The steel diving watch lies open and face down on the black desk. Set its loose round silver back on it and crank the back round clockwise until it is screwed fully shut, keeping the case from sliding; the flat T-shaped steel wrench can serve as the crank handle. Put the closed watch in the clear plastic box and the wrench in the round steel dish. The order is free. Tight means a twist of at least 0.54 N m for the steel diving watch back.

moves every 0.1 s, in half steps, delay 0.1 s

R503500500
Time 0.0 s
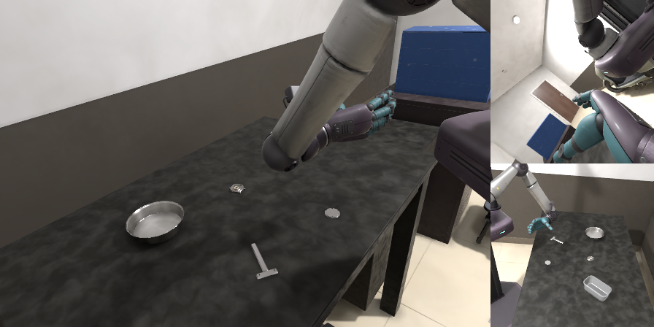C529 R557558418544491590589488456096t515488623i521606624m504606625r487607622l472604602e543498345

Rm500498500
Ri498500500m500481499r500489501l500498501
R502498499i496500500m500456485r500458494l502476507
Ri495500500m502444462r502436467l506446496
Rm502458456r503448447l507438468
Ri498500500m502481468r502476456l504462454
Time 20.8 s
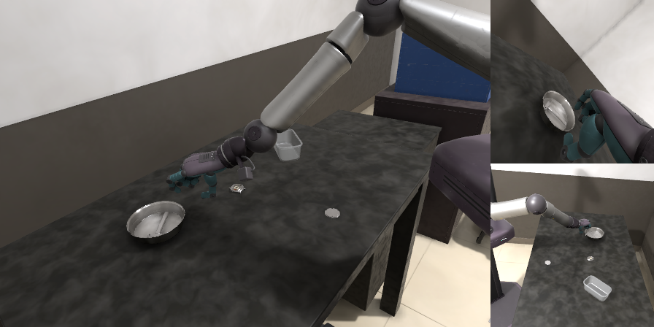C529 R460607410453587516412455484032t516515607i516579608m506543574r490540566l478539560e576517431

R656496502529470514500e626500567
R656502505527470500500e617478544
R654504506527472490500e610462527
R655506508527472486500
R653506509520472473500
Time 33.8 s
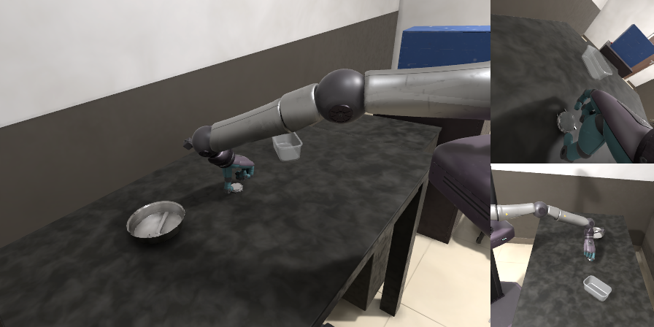C529 R480630452500600500556500583032t515515608i516579608m506545569r490541561l478540556e540544389

R503470498r500500502l500500502
Rm500499502r500500502
Rr500500502
Rr500500502l501500502
Rr500500502
hold
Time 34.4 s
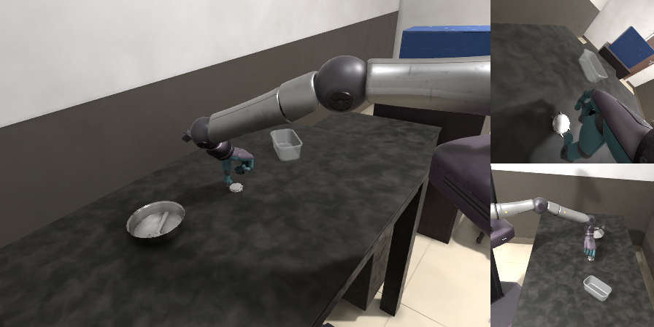C529 R480625452500600500556500583031t515515607i516579608m506543574r490541566l479539559e540540389

Rt501499504i500503505m500500504
Rt503492512i502512514m499505523
Rt501483516i504521516m498529544
Rt499477511i505521510m498554544
Rt499482504i506510503m499552528
Ri505505499m503537507
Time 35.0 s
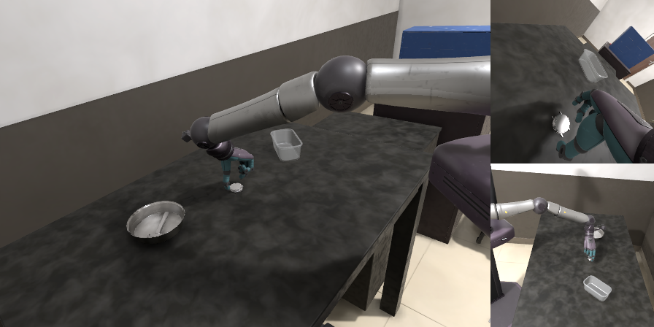C529 R480625452500600500556500583082t516495624i520603625m504580623r490541566l479539560e540541389

Rt499496499m502517500
hold
hold
hold
hold
R502496499500480500500t500513502i500490502m500493500
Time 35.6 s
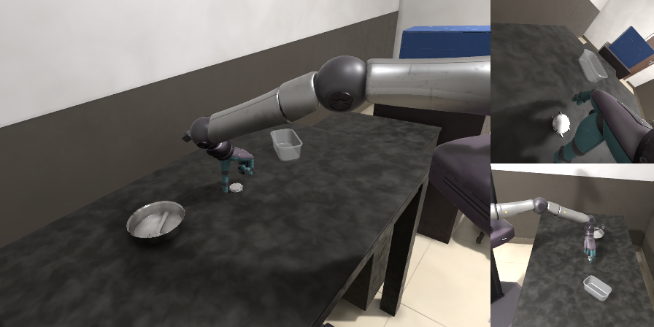C529 R480625452500600500556500583096t515488623i524606624m506606625r490541566l479539560e540541389

R502496499500458500500t500518502i500483502m500488500
R503492498501432502500t500516501i500485501m500489500e499402471
R505492497501414502500t500511500i500489500m500489500
R505492497498400501500t500512500i500490500m500488500
R502494496498390501500t500514500i500489500m500488500
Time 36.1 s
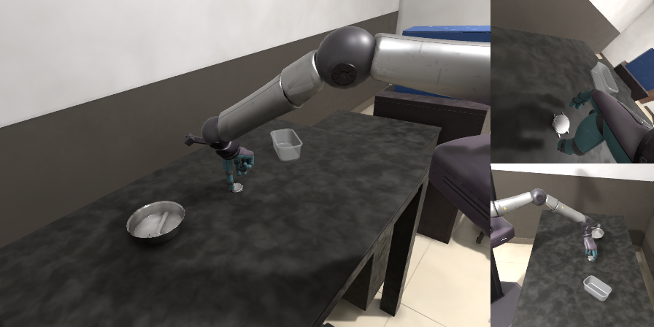C529 R481625453500600500509500600063t515509625i524585626m506589626r490541566l479539560e541521384

R500494497498386501500t500513500i500489500m500488500
R500494497501386502500t500510500i500488500m500488500
R502494496501394502500t500509500i500487500m500488500
R500496497500402503500t500508500i500494500m500488500
R499496498498410501500t500503500i500495500m500494500
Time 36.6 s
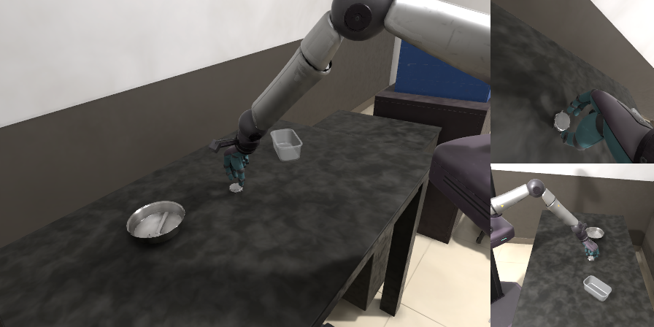C529 R481624452501600500438501579031t515525625i524568626m506572626r490541566l479539560e551508399

R498492501500416503500t500503500m500494500
R498490504500422503500t500504499i500495499m500498499e626556668
R496490505498422504500t500501500i500499500m500498500e629592654
R497490507498420504500e621626633
R499490508498418504500t500499500i500501500e599648601
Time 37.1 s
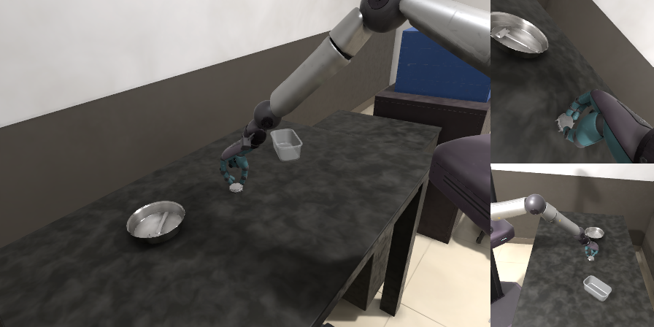C529 R480624451502600500404502526021t515529624i524564626m506566625r490541566l479539560e577520432

R500490510498414504500
R501494509497410502500
R502498506497412502500
R502500503498422501500
R502500499500446503500
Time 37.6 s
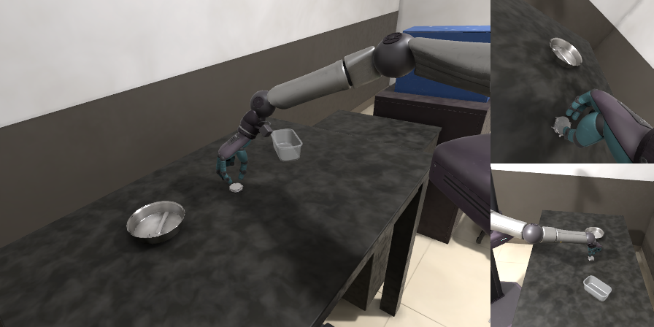C529 R479623453501600500407501462021t515529624i524565625m506565626r490541566l479539560e581546438

R502500499500470500500
hold
R502498499
hold
hold
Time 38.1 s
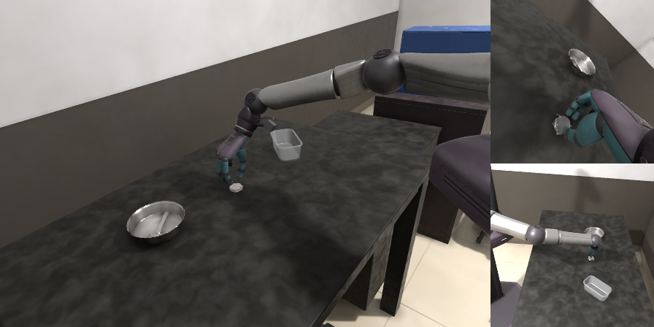C529 R479624453501600499416500446021t515529624i524565625m506565626r490541566l479539560e577549435

hold
hold
R502496496
hold
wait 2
R503508500501500502500
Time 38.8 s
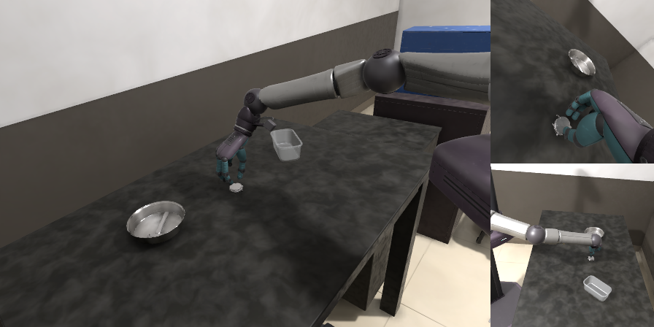C529 R479623453501600500416501446021t515529624i524565625m506565626r490541566l479539560e578549435

R504518502
R506524501500500503500
R504524499
R503522498501500502500
R502520499501502502500
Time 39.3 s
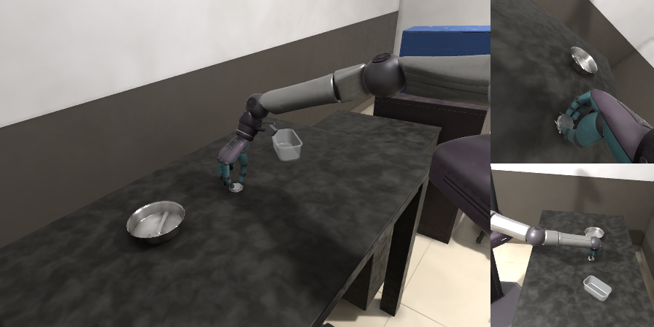C529 R479628453500600500416499446021t515529624i524565625m506565625r490541566l479539560e578552435

R502514499501512502500
R503516500502524499500m501501500
R503516500502540499500i500502501
R506516501500556497500i500503501m501502501
R507516500500572497500e527444520
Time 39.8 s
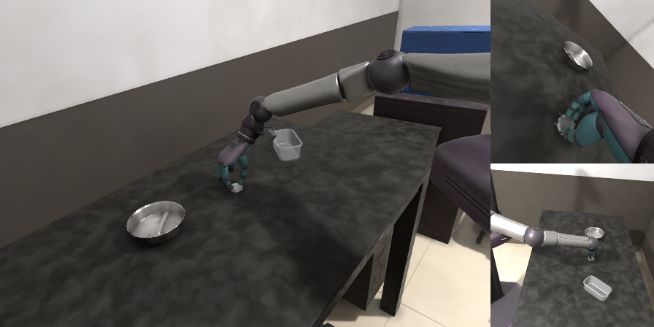C529 R478628453499600500406499465020t515528624i524562624m507564624r490541566l479539560e582548438

R506516498500582497500i500504501m500503501
R508518497502584499500i500505502
R508518497502580499500m500503502
R509518496500576497500t500501500i500506502
R510520497500574497500i500507502m500503502
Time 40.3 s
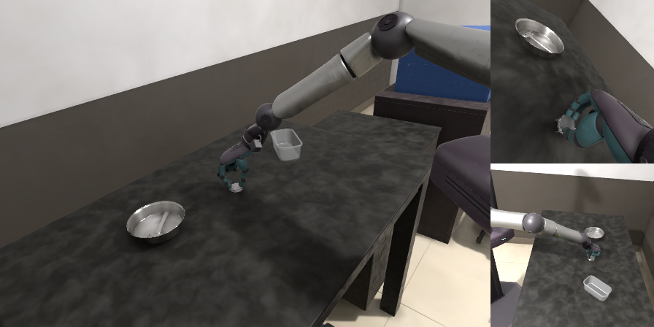C529 R478628453499600501404498529020t514528624i523562624m506564625r490541566l479539560e575524432

R510520497499574496500m500504502e369426353
R510520497499578496500i500508502e373460338
R509518499499586496500e380494328
R509518499499596496500t501500500i501508502
R508516497500604497500
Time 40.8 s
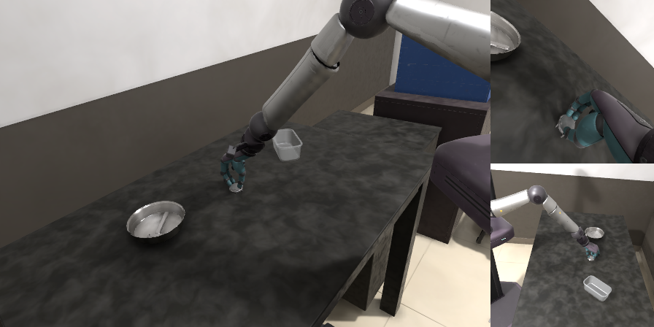C529 R479628453499600501440499580020t515529624i523564625m506565625r490541566l479539560e549513398

R508516497500606497500i501508503
R507516495499606498500m501503503
R505516497498606497500t500499500
R506518498498608497500i501509502
R505518497498604497500i501506501
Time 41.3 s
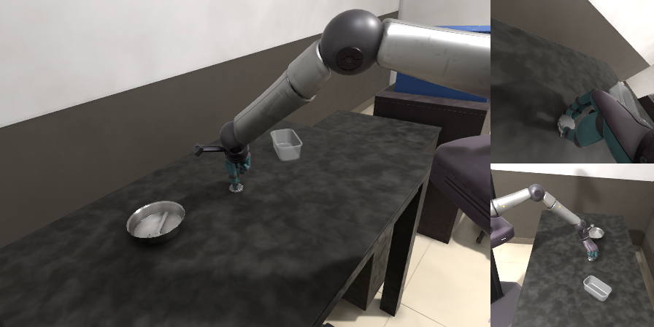C529 R478628453500600502508498600024t515528624i524570627m507564625r490541566l479539560e539527383

R507516493497590500500i500496498
R506516491497572500500t501501500i500494498
R506516491496552501500
R507516493496530501500i500498499
hold
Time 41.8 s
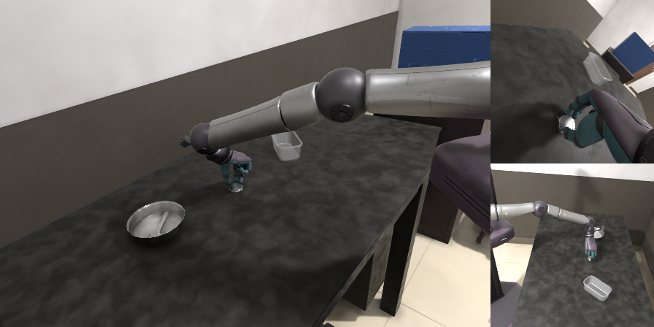C529 R479628453501600501555498584022t515529624i524566625m507565625r490541566l479539560e541549390

hold
Rm499503502
R505516494
R505510494t500497500i500502500m499505502
R505500494m500506502
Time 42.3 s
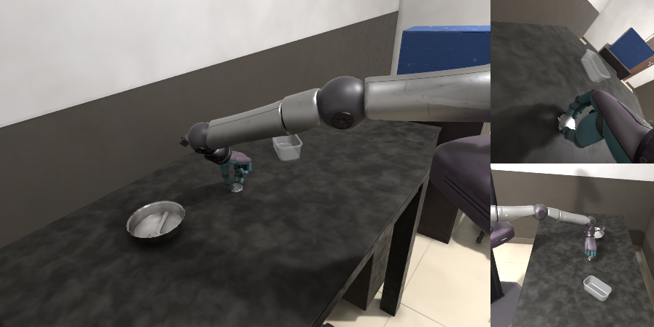C529 R479628453501600501556498583022t515529624i524566625m506566625r490541566l479539560e541550391

R505490494t499496500
R507480495t500499500m500505502
R506474498
R503470498m500498499
R503478498m500496498
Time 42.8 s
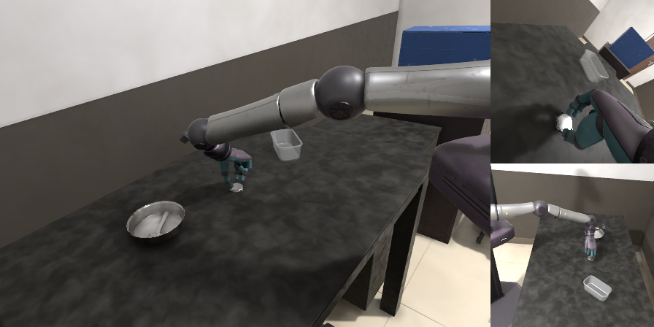C529 R479625452501600500556500583028t515526624i524567625m506571627r490541566l479539560e540544390

hold
R504494499
hold
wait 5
R505498497
hold
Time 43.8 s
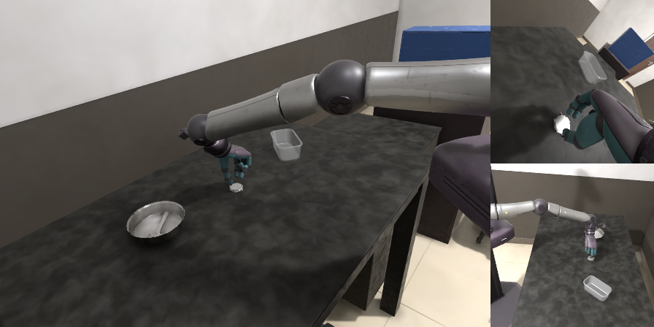C529 R479623453501600500556500583026t515526624i524567625m506568625r490541566l479539560e540542389

hold
hold
R502498499501480502500
R503498500501458502500t500505499i499499500m500498499
R503496498500432500500t500503500i500498500m500497500
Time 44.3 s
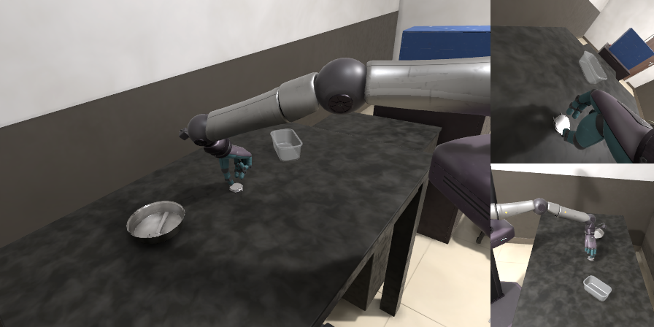C529 R479624453501600500551500586026t515526624i524567625m506568625r490541566l479539560e539536387

R503496498500414500500t500506499i499498500m500497500r500500499l500500499e510394476
R503496498498400501500t501512497i499494499m500494499r500500497l500500497
R503498498498390501500t500502500i500499500m500499500r500499500l500499500
R503498498498386501500t501506499i500497499m500497499r500500499l500500499
R503498498500386503500t499492502i501502501m500503501r500500502l500500502
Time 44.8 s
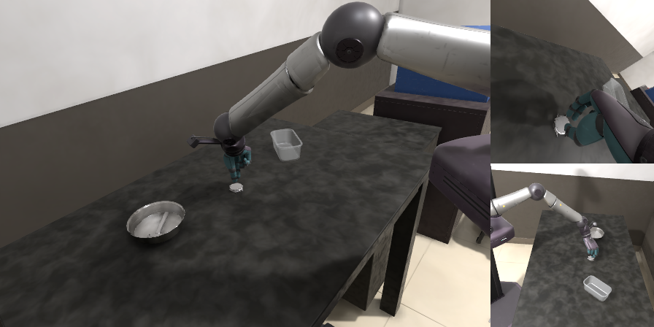C529 R479624453501600499484501599012t516535623i523563625m506563624r490540565l479539558e543515386

R503498498500392503500
R503500498500398503500
R502498499500406503500i500501500
R500494503500414503500
R498492504500420503500e624562665
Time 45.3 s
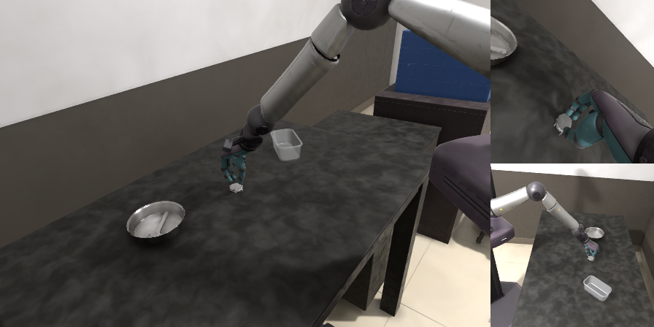C529 R480625452502600499418502558021t515529624i524565625m506565625r490540566l478539560e562510415

R499490506500420503500e627594648
R499492506498418504500
R501492509498416504500
R504492512498414504500
R507496510497410502500
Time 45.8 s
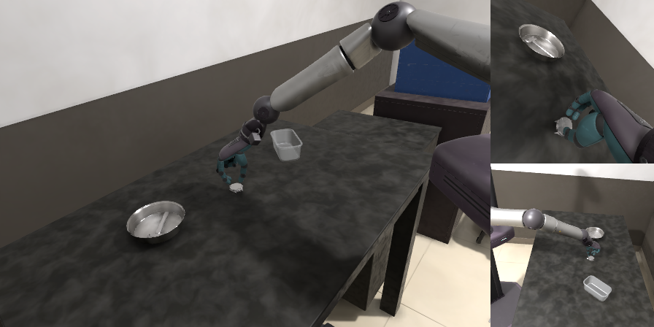C529 R479623452501600501400501498022t515528624i524565625m506565625r490540566l479539560e584534439

R506500505497414502500
R506500501498426501500
R504500499498450501500
hold
R503498498
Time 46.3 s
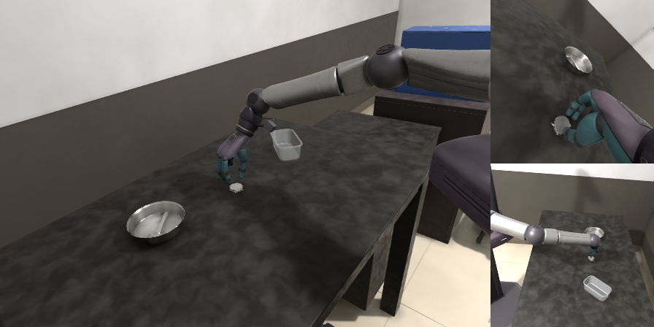C529 R479623453500600499415500447022t515528624i524565625m506565625r490540566l479539560e578548436

hold
hold
hold
hold
R502508499503500500500
R502520499
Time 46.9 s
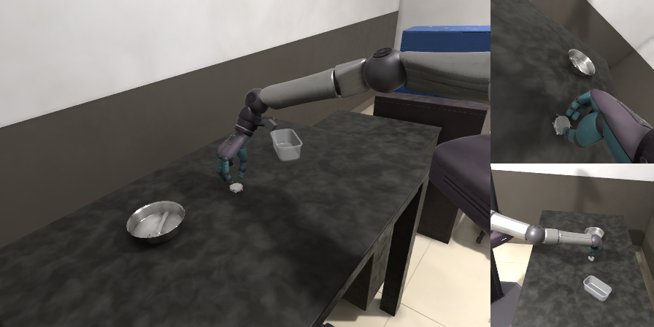C529 R479624453500600500416500446022t515528624i524565625m506565625r490540566l479539560e578549436

R502526496
R500522497
R502518499
R502518499
R503516498500510500500
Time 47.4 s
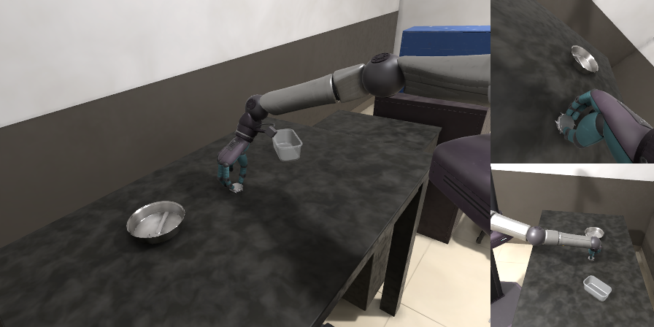C529 R479629453500600500416500446021t515528624i524565625m506564624r490540566l479539560e577551435

R504514499502524499500
R506514501502542499500t501501500
R506514501502556499500m500502502
R507514500500572500500
R506514498500584500500
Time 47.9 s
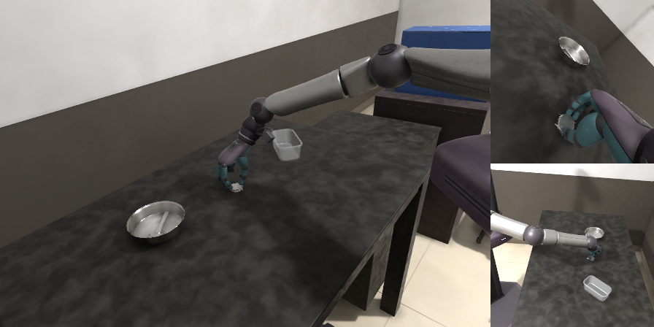C529 R479629453500600501403500475021t515528624i524565625m506564624r490540566l479539560e583544439

R508516497499588498500m500503503e468394476
R508516494499584498500e430384442
R508518494499578498500t501502500m500504503e401386406
R511518495499576498500m500504504e378402373
R509516496499576498500i500501501m500505504e373432352
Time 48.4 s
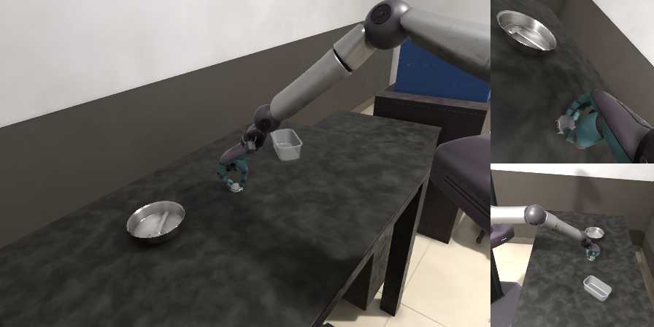C529 R479629453500600500407500536021t514528624i524565625m506564624r490540566l479539560e568518425

R509518496499578498500
R509516496499588498500t503502500
R509516496499598498500m501505504
R507514495499604498500
R505514494499606498500m501506504
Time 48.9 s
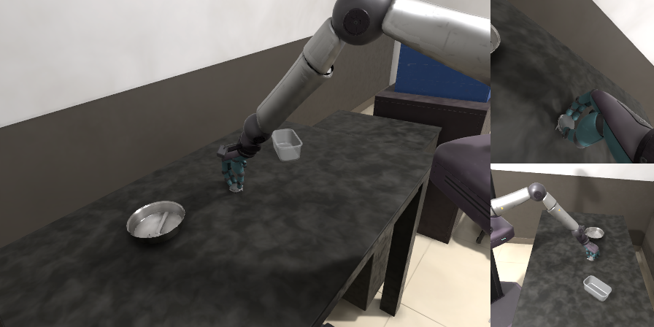C529 R479628453500600500456500590021t515529624i524565626m507564624r490540566l479539560e545515391

R505514494499606498500m500506504
R504516492499606498500i500499499e472586468
R505516494499608498500m500507504
R505516494499602498500m500506504
R505516494499588498500m500506504
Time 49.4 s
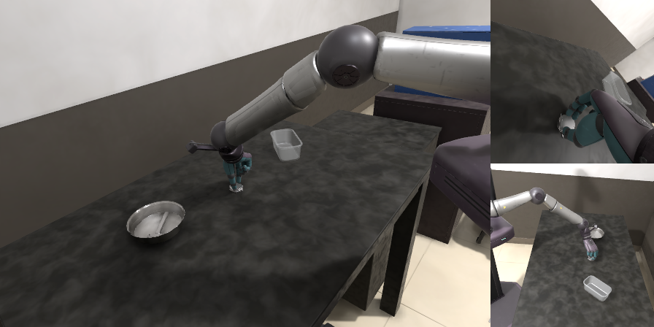C529 R479628453500600501526499597021t516529625i524564625m506565625r490540566l479539560e539532383

R507516493497572500500m500506504
R509516491496548501500t499500500
hold
Rt499499500
Rt499499500m500504503
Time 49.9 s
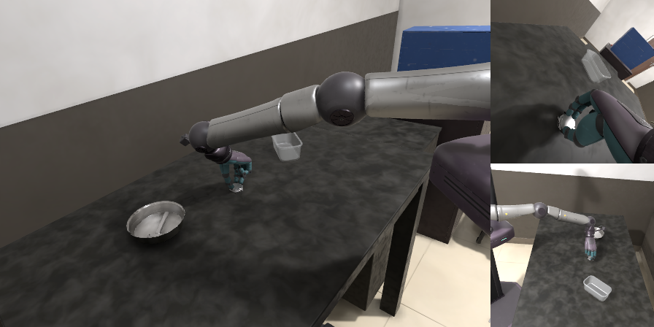C529 R479628453501600501556499583021t516529624i524564625m506566626r490540566l479539560e540548390

hold
Rt500497500i500503501m500506503
R507508495i500503500m500507502
R505498494t500498500
R507488495i500501500
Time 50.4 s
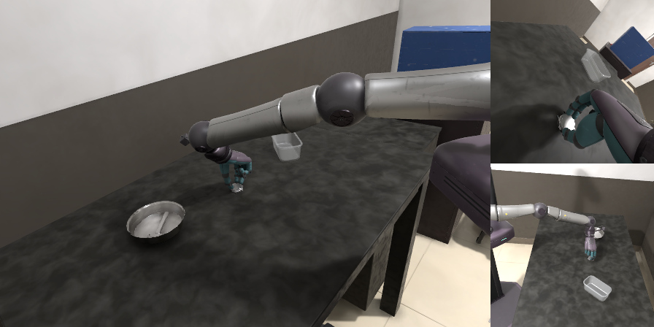C529 R479628453501600500556500583026t515526624i524567625m507568626r490540566l479539560e540548390

R506478498
R504472499
R503474498m500497498
R503480498m500495498
Rm500495498
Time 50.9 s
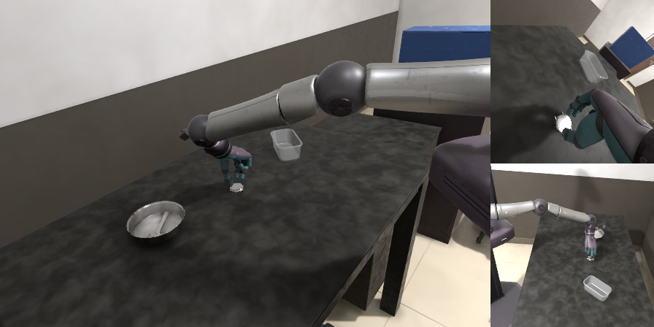C529 R479624452500600499556501583028t515526624i524568626m506570626r490540566l479539560e540542389

hold
hold
R503498498501480502500i500499500m500499500
R504498499501458502500t500506499i500497499m500497499r500500499l500500499
R503496498501434502500t500501500i500499500m500499500r500499500l501500500
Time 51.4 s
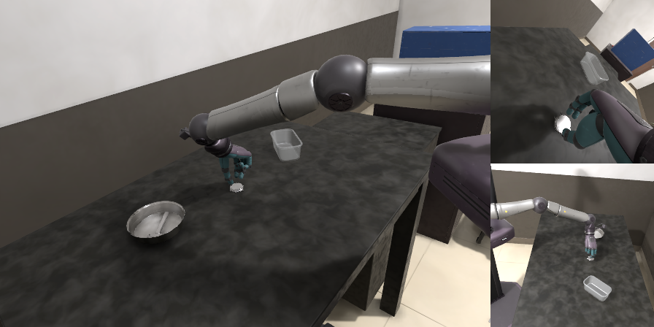C529 R479623453500600499547501588024t515527624i524566625m506566625r490540566l478539560e539536386

R504498499501418502500t500508498i500496499m500496498r500500499l500500499
R503498498501404502500t500499500i500501500m499500500r500500501l500500501
R503498498501394502500t500505499i500498499m500497499r500500499l500500499
R502498496501388502500t501509498i499496499m500496499r500500497l501500497
R503498498501388502500t501512497i499494499m500494498l501500497
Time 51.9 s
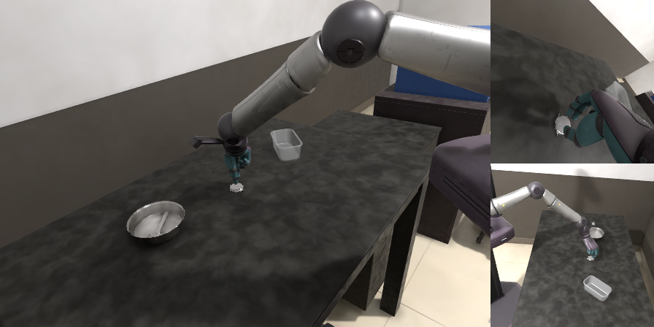C529 R479624453500600499477501597014t515534623i523563624m506563624r490540565l479539558e542516383

R504498499501392502500t500495501i500501501m500502501r500500501l500500501
R504500499500396503500l500500502
R502498499500402503500i501504501m500505502
R498494501500408503500r500500501l500500501e627524689
R498492504500412503500e633560678
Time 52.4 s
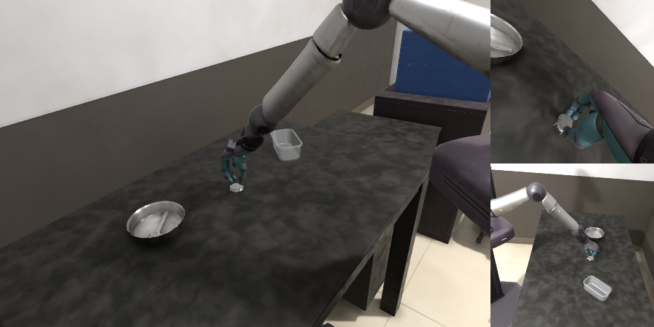C529 R480625452502600499415502553020t515529624i524564625m506565625r490540566l479539559e560509413

R499490506500416503500e631594657
R500490507498416504500e617622628
R501490509498416504500e593638593
R504492509498412504500
R506496508497414502500
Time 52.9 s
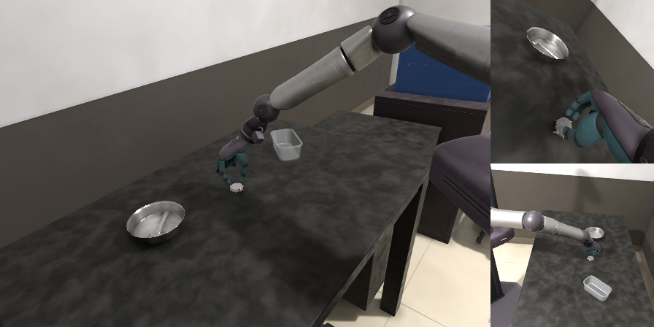C529 R479623452501600500401501483021t515529624i524565625m506565625r490540566l479539559e583532438

R506498505497422502500
R507500503498440501500
R506500498498464501500
hold
hold
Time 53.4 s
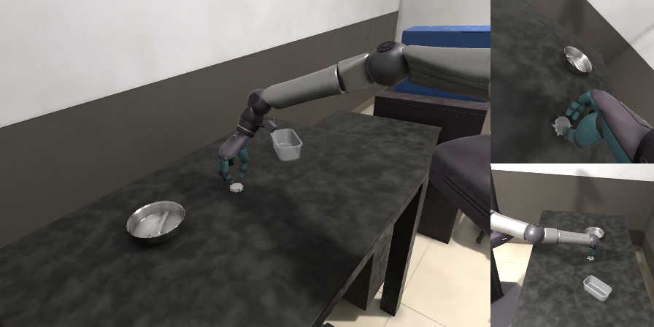C529 R480623453500600499413499452021t515529624i524565625m506565625r490540566l479539559e580546437

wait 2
R502498499
hold
R500506500503500500500
R500518500
R500524500503500500500
R502524499
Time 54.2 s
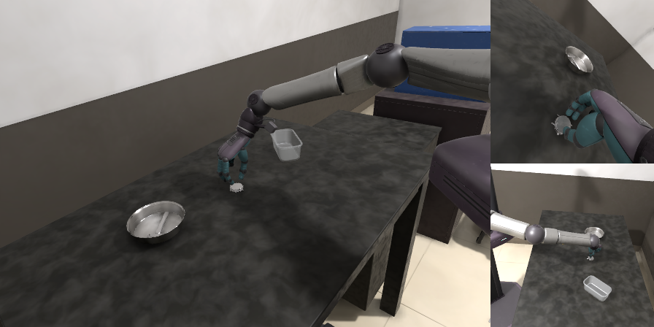C529 R479625453500600500413500451021t515529624i524565625m506565625r490540566l479539559e579547437

R502520499
R503518498
R503514498500508500500
R504514499500516500500
R504514499502530499500
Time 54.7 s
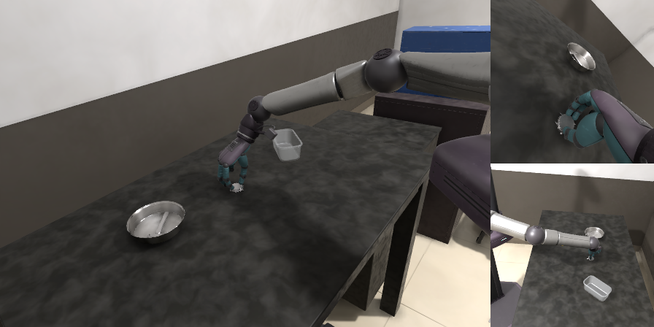C529 R479629453499600500411500453020t515529624i524564625m506564624r490540566l479539559e579548437

R504514499502544499500
R504514499502560499500m500502502
R506514498499572498500t500500501i500501501
R506516498499580498500i500502501m500504503
R507516495499584498500t500504499i500499500m500501501
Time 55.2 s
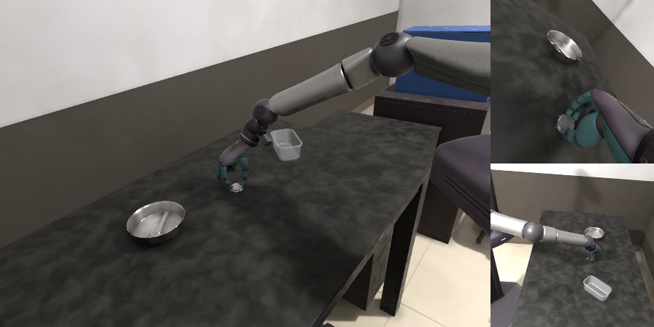C529 R479629453500600501400500492020t515528624i524564625m506563624r490540566l479539559e581534437

R509516496500578500500t501509498i499497499m500498500r500500497l500500497
R509516496500568500500t501507498m500499500l501500497
R509520496499558498500t502506499i500499500m500499501r500500497
R508526497499552498500t502505499r500500497l501501498
R508530497499548498500r500501498
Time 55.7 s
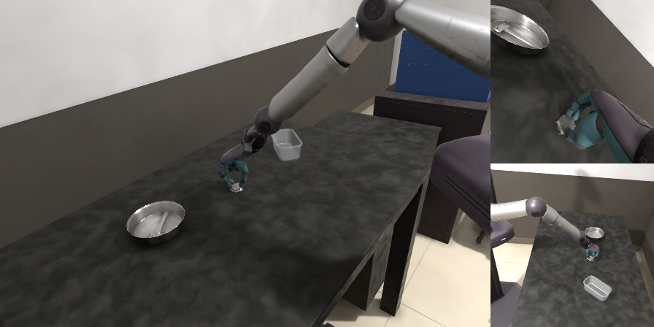C529 R479629453500600501411499546020t513528624i524563625m506563624r490540562l479539556e561514417

R509534496499548498500m500500501l500501498
R509534496499548498500
R508534494498550497500t503507499i500499500m500500501r499501499
R507534493498550497500t503508499m500499501
R506534491498550497500t503509499r500501498l500500499
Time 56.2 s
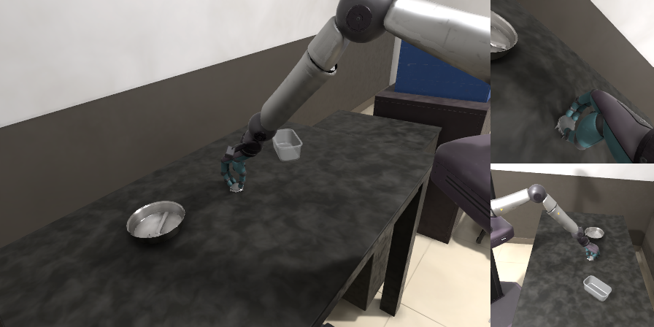C529 R479629453500600500431499572020t512528624i524562625m506563623r490541560l479541554e547514395

R504534492500552497500r500501498l500500498
R504534492499552498500t505507499
R504534492499552498500t507506499i500501500m500500501e470558440
R504534492497552500500t508505500i500502501r500500501l500500501
R506534491497538500500t508504500m500501502r500499502l500500502
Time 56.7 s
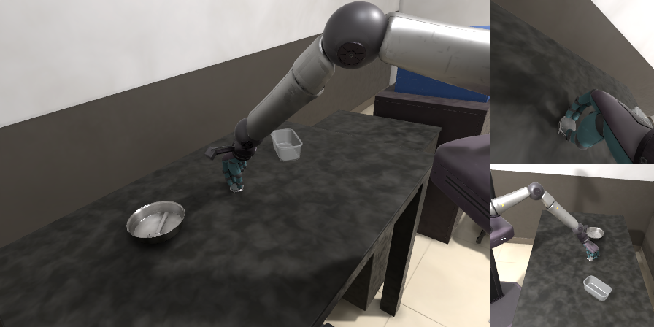C529 R478629453500600501465499594019t507528623i524560624m506563623r490542559l478541553e540522380

R507534493497522500500m500500502r500499503l501499503
hold
Rm500501502
Rt508503501i500503501r500500501l500500501
R510534493496504498500r500500501l500500501
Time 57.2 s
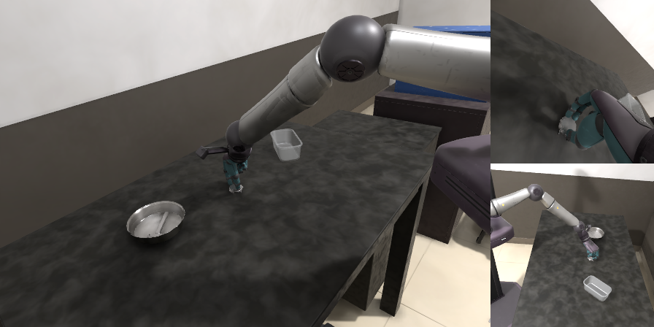C529 R478629453500600501473499596019t507528623i524560624m506563623r490541562l479540556e539524378

R510536493496516498500t508502501r500500502
R508538494497532500500l500500501
R508542494497546500500l500500501
R508544494497552500500
R509544496497554500500
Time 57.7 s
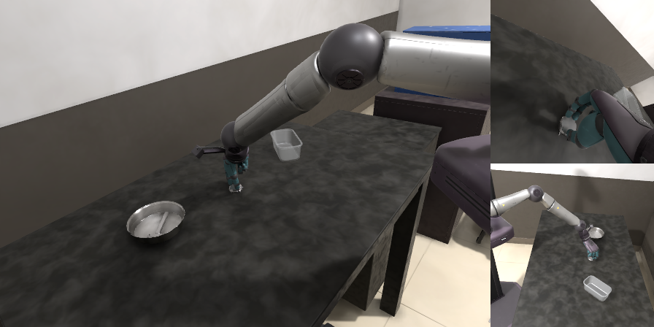C529 R477629453500600501491499600018t505528623i524560624m506563623r490541564l478539557e537530376

R511544495497554500500r500499501l501500501
R511544495497554500500
R511542495496552498500
R511536495494540499500
R511526495
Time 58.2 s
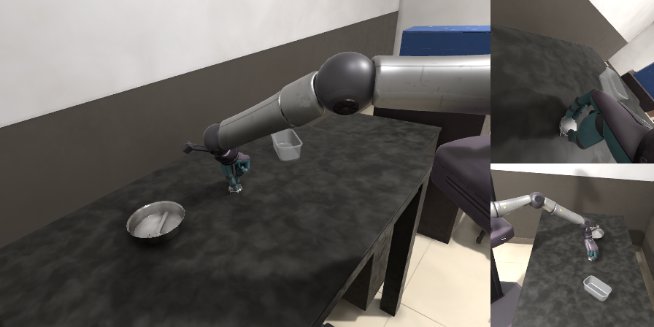C529 R477629454501600501527499596018t504529623i524560624m506564623r490540565l479539558e537540380

R511518495497502500500
R513508494497484500500
R513500494498474501500
R511492495498470501500
R509484496498476501500
